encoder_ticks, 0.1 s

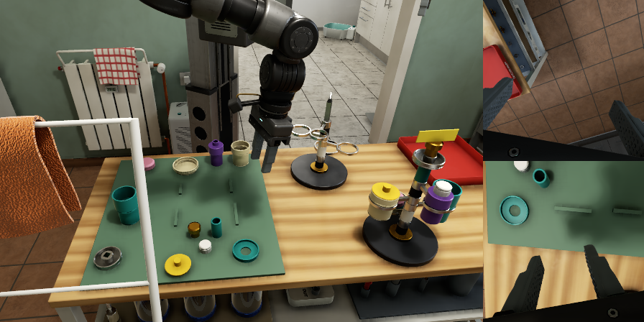R joints 120 68 -140 119 -76 -1 84, 355 -510 183, -12 -14 -98, -79 61 1, 47. L joints 129 25 -127 91 -72 35 150, 562 264 393, 0 0 -100, 0 100 0, 110. Torso joints 813. Base. Camera 636 -1102 647, -40 71 -58, 87 49 0
3419,2818,450,3400,1181,2036,3004,47,3518,2334,604,3081,1232,2443,3752,110,813,0,0,2048

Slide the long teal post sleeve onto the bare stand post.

3360,2952,506,3331,1187,1990,2913,47,3518,2334,604,3081,1232,2442,3752,110,813,0,0,2048
